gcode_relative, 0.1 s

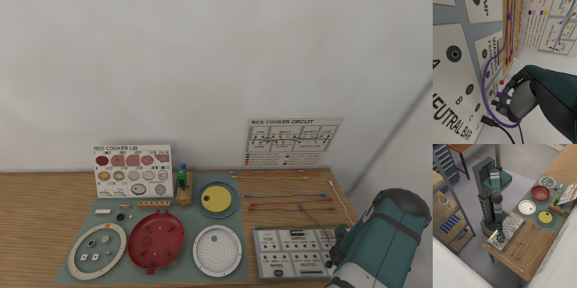R 462 -378 55, 7 -78 -62, 100 9 0, 0, tips 18 34 107, 18 55 110, 7 45 63. Base. Camera 24 182 977, 74 8 -66, 10 -99 0

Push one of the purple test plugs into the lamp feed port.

G91 G1 X-0.8 Y0.7 Z-0.3 A0.0 B0.0 C0.0 S0.0
